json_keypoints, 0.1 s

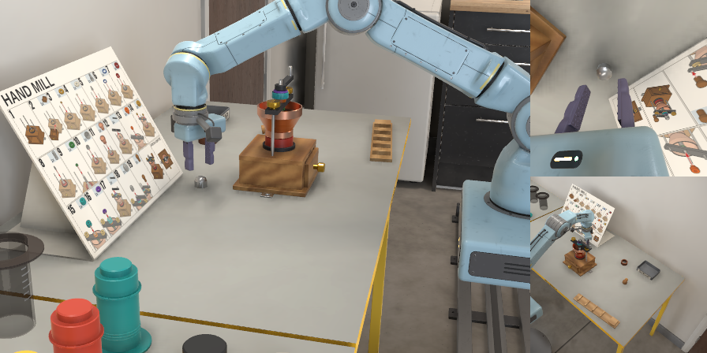R 714 104 816, 0 0 -100, 49 87 0, 43. Base. Camera 230 1432 1312, 23 -91 -35, -97 -25 2
{"arm": {"points": [714.1, 104.3, 935.6, 698.5, 76.7, 815.7, 729.4, 131.4, 815.6]}, "base": [0.0, 0.0, 0.000]}

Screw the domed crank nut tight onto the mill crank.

{"arm": {"points": [712.0, 97.4, 916.6, 696.2, 69.8, 796.7, 727.1, 124.6, 796.6]}, "base": [0.0, 0.1, 0.000]}
